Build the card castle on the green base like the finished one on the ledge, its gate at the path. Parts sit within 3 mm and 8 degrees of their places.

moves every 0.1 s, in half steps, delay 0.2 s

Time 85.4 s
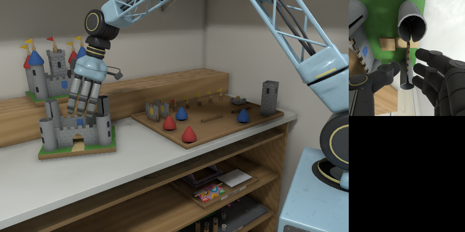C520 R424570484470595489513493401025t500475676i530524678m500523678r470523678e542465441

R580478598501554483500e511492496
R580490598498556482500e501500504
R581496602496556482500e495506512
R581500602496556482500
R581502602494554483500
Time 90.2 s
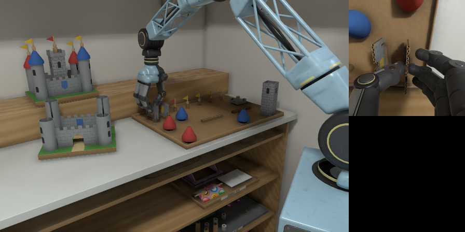C520 R475594547498600498419497442000t500487676i530524678m500511675r470523678e537478461

R499456498
R496440493498502501500
R489422487500506500500
R479408473500512500500
R467400458500518500500
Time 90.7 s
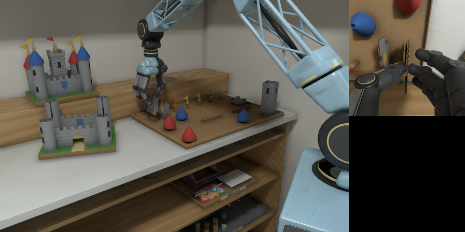C520 R475582546497600498418497443000t500488676i530524678m500511675r470523678e540474458

R457400445500522500500e495478451
R451406438500524500500e490480449
R446414429499524498500
R444416425497524499500
R439426421498524501500
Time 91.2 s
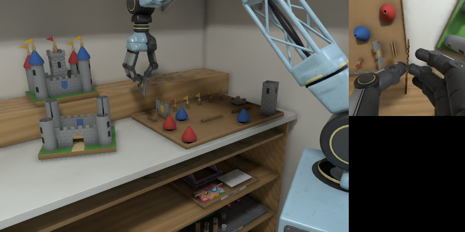C520 R465557534497600499409497458000t500488676i530524678m500511675r470523678e540468446

R434436418500522500500
R432450413500518500500
R429464410500514500500
R431490415498508501500
R436516426
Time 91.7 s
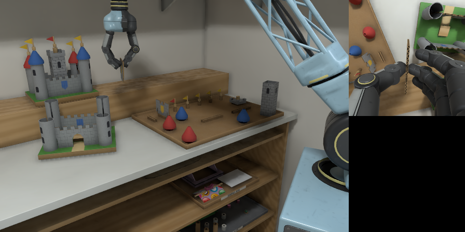C520 R450541515497600500403497475000t500488676i530524678m500511675r470523678e537466437

R451542446
R468554466500500500500
R486556483
R497548497
R502528499
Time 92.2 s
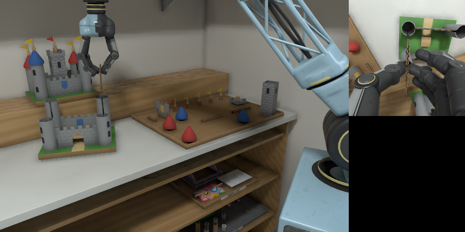C520 R436546498497600499402497479000t500488676i530524678m500511675r470523678e531468431

hold
R500500500
hold
R501500502
hold
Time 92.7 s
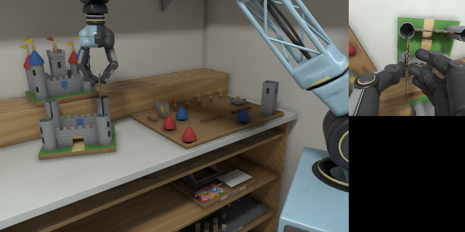C520 R435553497497600499402497479000t500488676i530524678m500511675r470523678e531468431

hold
R501498502
hold
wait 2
R501510496505502496500
R500520494508502493500
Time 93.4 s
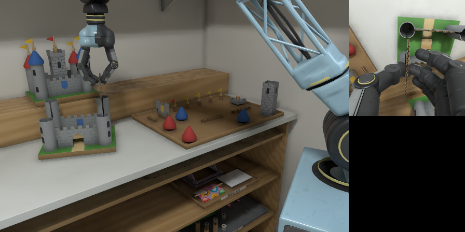C520 R435552498497600499402497479000t500488676i530524678m500511675r470523678e531468431

R498526492508500493500e486506482
R499528498505500496500e487506485
R502530499
R500534500
R500538500
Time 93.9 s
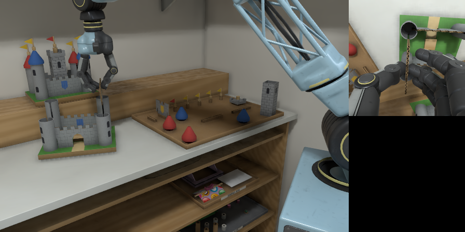C520 R435559497501600504402502480000t500488676i530524678m500511675r470523678e528470428

R500542500
R500546500
R500552500
R500552500
R502550499
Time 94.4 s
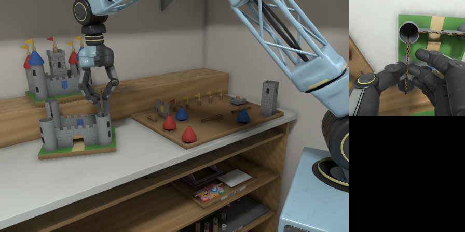C520 R435569497501600504402502480000t500488676i530524678m500511675r470523678e526471429

R502542499
R500534500
R500520500
hold
hold
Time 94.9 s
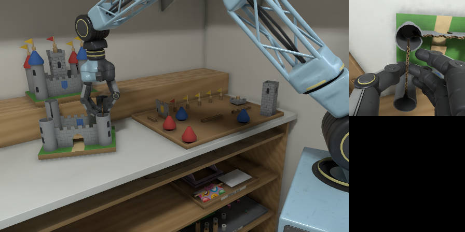C520 R435581497501600504402502480000t500488676i530524678m500511675r470523678e523474430

hold
R500504500502500499500
R500506500503500501500
R501506497
R503502495
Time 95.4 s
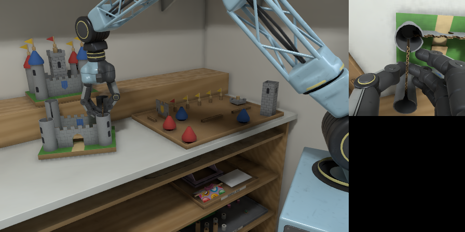C520 R435581497501600505402502480000t500488676i530524678m500511675r470523678e523474430

R501504496
R500510500497500499500
R500518506493500498500
R501524508493500498500
R499528504
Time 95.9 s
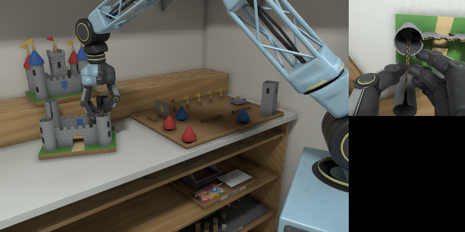C520 R435583496501600504402502480000t500488676i530524678m500511675r470523678e523474429

R497530499
R500526500
R501518502
R502508499
hold
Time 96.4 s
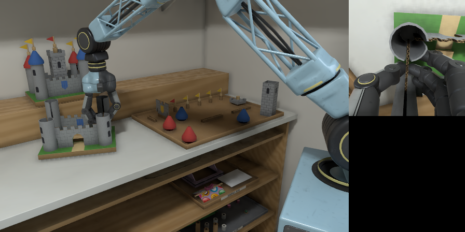C520 R435590497501600502402502480000t500488676i530524678m500511675r470523678e521477432

R500500500
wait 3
Rt500497499m500502500
hold
Rt500497499m500502500
Rt500497499m500502500
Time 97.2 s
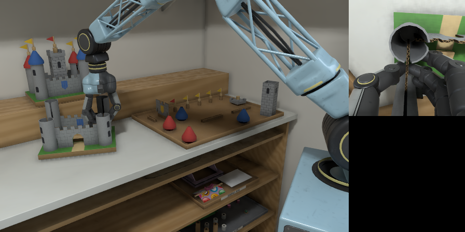C520 R435591497501600502402502480003t500486676i530524678m500512675r470523678e521477432

Rt500496500m500502500
Rt500495500m500504501
Rt500495501m500505502
Rt500495501m500505502
Rt500494501m500505502
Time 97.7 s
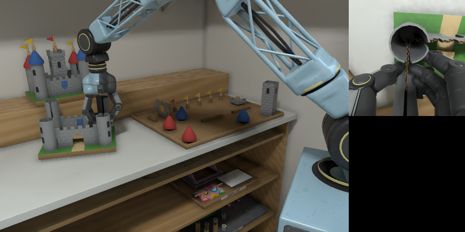C520 R435591497501600502402502480011t500481675i530524678m500515675r470523678e521477432

Rm500505501
Rt500495500m500504501
Rt500497500m500504501
R500496500
R500480500m500502500
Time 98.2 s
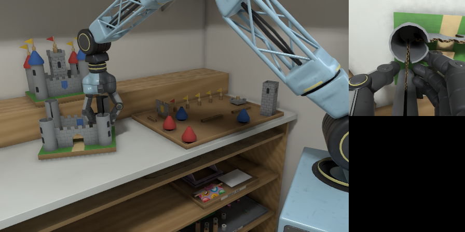C520 R435591497501600502402502480025t500474676i530524678m500523678r470523678e521477432

R500462500
R501448497
R503442495
R505438490
R508436487500498500500e519478481
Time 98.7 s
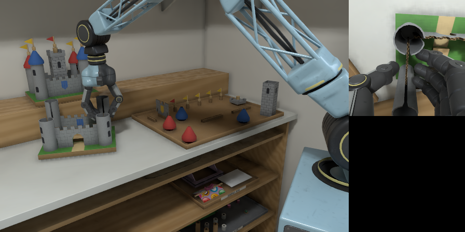C520 R435581497501600502402502480028t500473676i530524678m500525678r470523678e524474431

R518436492500496500500
R528436503500494500500
R552440531503490501500
R570448555503488503500
R584462572503486503500
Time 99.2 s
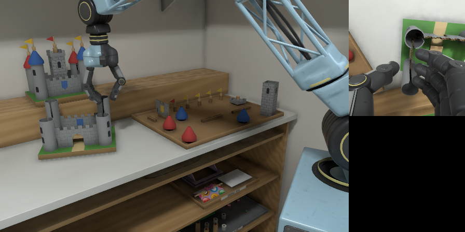C520 R442565497500600503403501475028t500473676i530524678m500525678r470523678e532467428

R590472582503484503500
R588482589505482503500
R585490592505480503500
R579500596505480503500
R576508599505482503500e524500534
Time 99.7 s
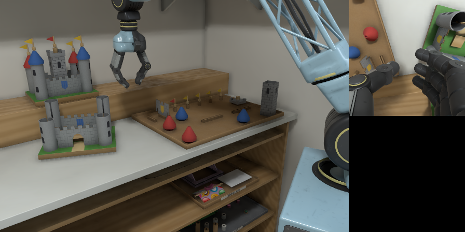C520 R464558518496600506408499461028t500473676i530524678m500525678r470523678e546460435

R571516603505482503500e515508541
R567530602503482503500e512514551
R558548601504484505500
R548562592504486505500
R533572569503488503500
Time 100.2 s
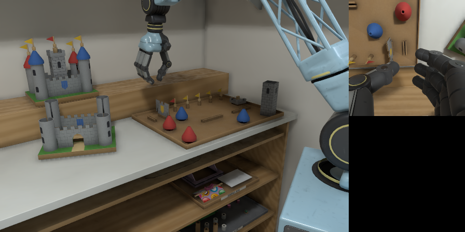C520 R482564545492599508416497446028t500473676i530524678m500525678r470523678e550463447

R521576546503492501500
R509568520503496501500
R501552504
R500528500
hold
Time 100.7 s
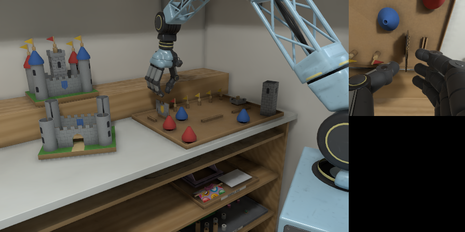C520 R487581555489599509420497440028t500473676i530524678m500525678r470523678e549469457

R502498499
R501498497
R499502498
R497514499500502500500
R497528497
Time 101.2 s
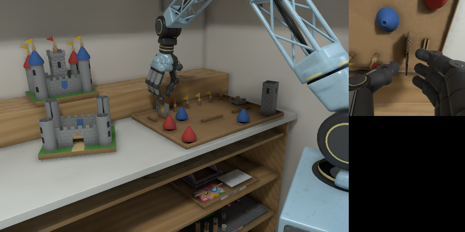C520 R487583555489599509420497441028t500473676i530524678m500525678r470523678e549469457

R499540496
R499542498
R500540500
R500532500
R500518500
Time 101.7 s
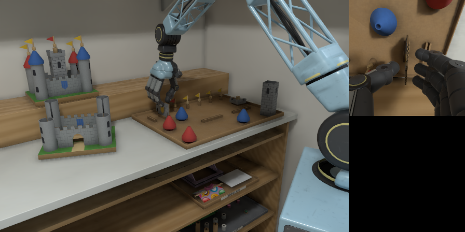C520 R486591555489599509419497441028t500473676i530524678m500525678r470523678e547471459

hold
hold
hold
Rt500503501m500494498
hold
Rt500503501
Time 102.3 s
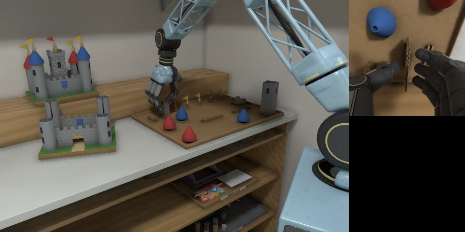C520 R486594555489599509419497441028t500473676i530524678m500524678r470523678e546472460

Rt500504501m500496499
Rt500504500m500496499
Rt500505500m500496499
Rt500506499m500496499
Rt500506499m500496499
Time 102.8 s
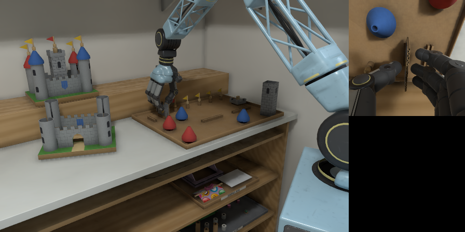C520 R486594555489599510419497441014t500479677i530524678m500516676r470523678e546472460

Rt500506499
Rt500505499m500497500
Rm500497500
Rm500497500
Rm500496499
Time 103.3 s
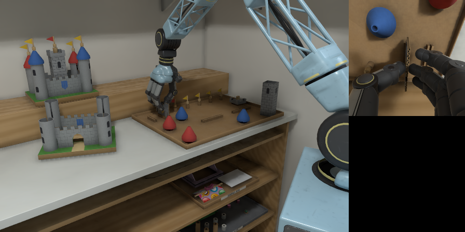C520 R486594555489599510419497441002t500486676i530524678m500512675r470523678e546472460

Rt500503500m500495498
Rm500495498
Rt500504499m500495498
Rt500505498
hold
hold
R499500498
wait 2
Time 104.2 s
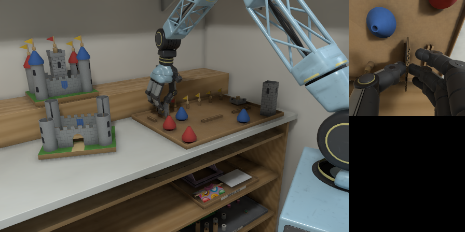C520 R486594555489599510419497441000t500487676i530524678m500511675r470523678e546472460

R500498500
R500486500
R500472500
R500460500e503490484
R497452497
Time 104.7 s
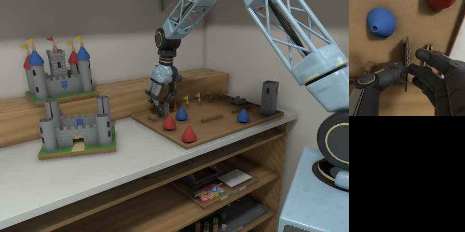C520 R486592555489599510419497441000t500487676i530524678m500511675r470523678e547471459

R483438487500502500500
R469424474500504500500
R447414458500508500500
R430416445499512498500
R416422437499514498500
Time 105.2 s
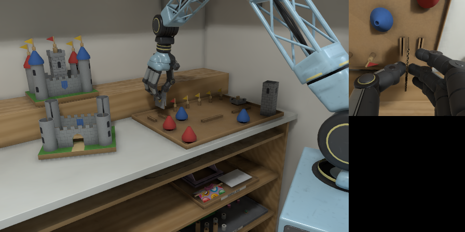C520 R483579552489599510418497442000t500487676i530524678m500511675r470523678e548468454

R413428433500516500500
R413432432500518500500
R414434429500518500500
R411438426500518500500
R411442426498518501500e461510462
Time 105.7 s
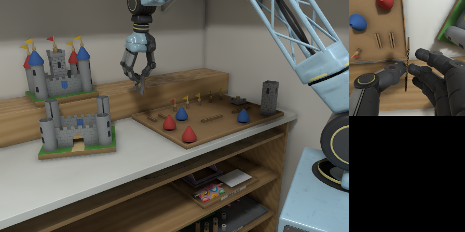C520 R463559536491599511411497454000t500487676i530524678m500511675r470523678e543465443

R410446422498518501500
R408452418500518500500
R408458418500516500500
R407464419500514500500
R401476423498512501500
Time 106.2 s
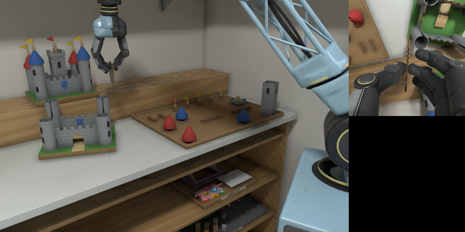C520 R440544516493599512405497469000t500487676i530524678m500511675r470523678e533468433

R396490426498510501500
R392506438
R390518447
R400526457
R412530463
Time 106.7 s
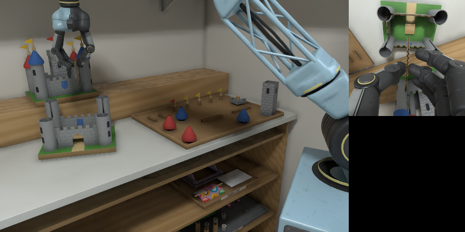C520 R411539496495599513402497479000t500487676i530524678m500511675r470523678e512484431

R430532472501500502500
R448536483
R470538491
R489542497
R498534501
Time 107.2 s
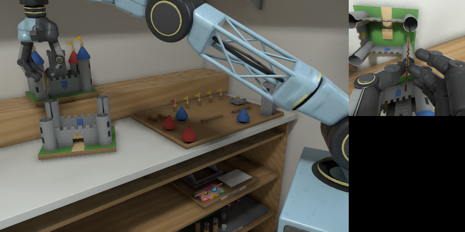C520 R393546488495599513402497479000t500487676i530524678m500511675r470523678e500502433

R502516499
hold
hold
hold
hold
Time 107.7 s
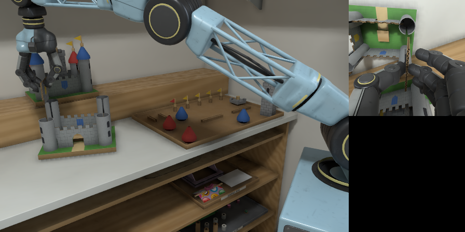C520 R391553487494599513402497479000t500487676i530524678m500511675r470523678e500502432

R499510503496500495500
R499520503495502491500
R497532505495502491500
R501530502
R502530499
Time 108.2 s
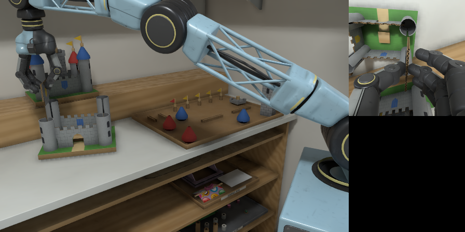C520 R391555488498599511402500480000t500487676i530524678m500511675r470523678e497507434

R500534500
R500538500
R501540502
R502544499
R500548500
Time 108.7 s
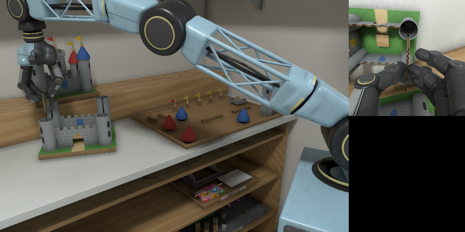C520 R391565488499599510402501480000t500487676i530524678m500511675r470523678e497508434

R500552500
R500552500
R499542498
R500532500
R500518500
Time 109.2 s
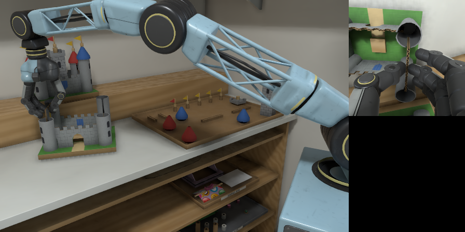C520 R391578488499599510402501480000t500487676i530524678m500511675r470523678e497507432

hold
hold
hold
R502504499
R504508499
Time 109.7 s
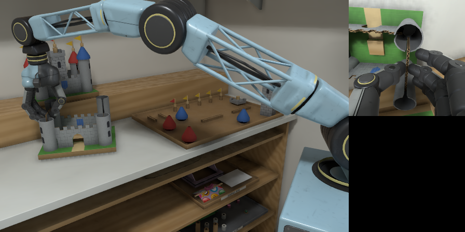C520 R391580488499599510402501480000t500487676i530524678m500511675r470523678e497507432

R501506504
R500502506502500499500
R500504506
R500508500504500501500
R501516496505500503500
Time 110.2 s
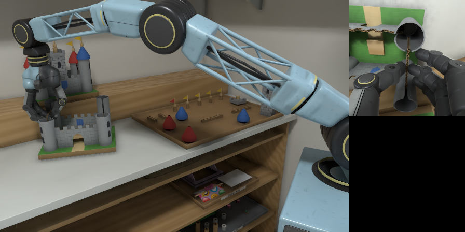C520 R391582488499599511402501480000t500487676i530524678m500511675r470523678e496507432

R501524491507500502500
R503530495
R501530497
R500524500
R502518499
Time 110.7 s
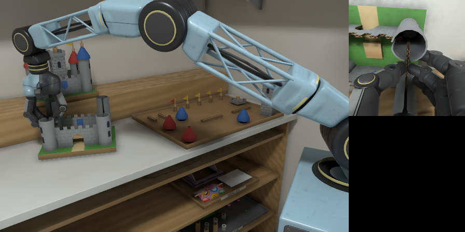C520 R391587487498599515402501480000t500487676i530524678m500511675r470523678e497505429

hold
R500502500
hold
hold
Rt500497499m500502500
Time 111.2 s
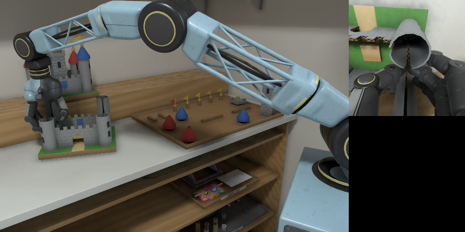C520 R391590487498599515402501480000t500487676i530524678m500511675r470523678e496506429

hold
Rt500497499m500502500
Rt500497499m500502500
Rt500496500m500502500
Rt500495500m500504501
Rt500495501m500505502
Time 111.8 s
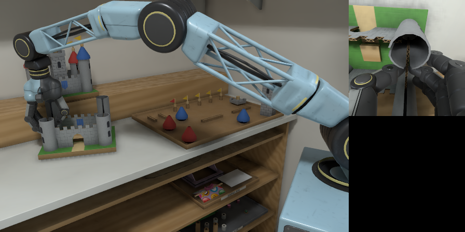C520 R391590487498599515402501480006t500484675i530524678m500513675r470523678e496506429

Rt500495501m500505502
Rt500494501m500505502
Rt500495500m500505501
Rt500496500m500504501
Rm500504501
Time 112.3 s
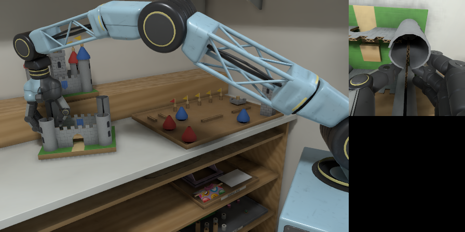C520 R391590487498599515402501480020t500477676i530524678m500520677r470523678e496506429

R500496500i500501500r500502500
R500480500t500495500i500504500m500506500r500505500
R500458500t500492500i500508500m500508500r500508500
R503434501t500490500i500510500m500510500r500510500
R504420501t500489500i500511500m500511500r500511500
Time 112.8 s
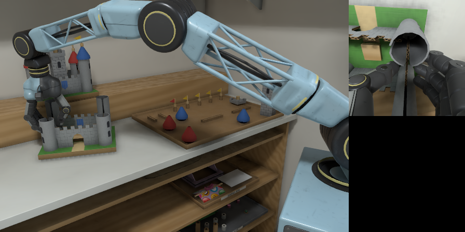C520 R391586487498599515402501480034t500471676i530527678m500527678r470527678e497505429

R510402499t500488500i500512500m500512500r500512500
R520390496500502500500t500490500i500510500m500510500r500510500
R538390494502506499500
R557406494504508499500t500496500
R575440491504508501500
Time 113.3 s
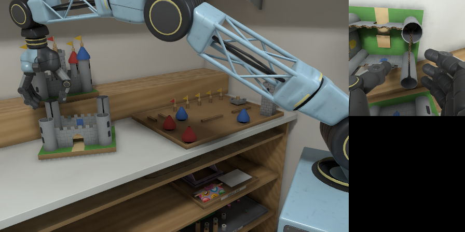C520 R395561487498599515402501481063t500456676i530542678m500543678r470543678e502496428

R587468489504508501500e566406445
R601486495504510501500e573412445
R611496504504510501500e580416455
R623498517506512500500
R627498528506514500500
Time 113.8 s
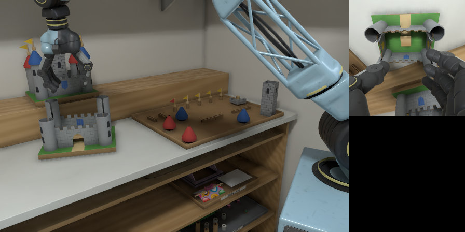C520 R419553485498598519401500489065t500455676i530543678m500543678r470543678e521473416

R624500531506514498500
R624502540506514498500
R623500542508516498500
R622500545508516499500
R620500547508516499500
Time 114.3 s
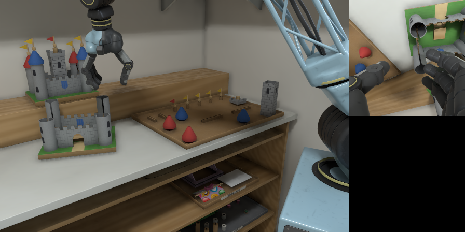C520 R451553494500597525400500502066t500455676i530543678m500543678r470543678e543457412

R621500549508516498500
R619498550508518498500
R617498549508518498500
R619498550510518497500
R619498550510518497500
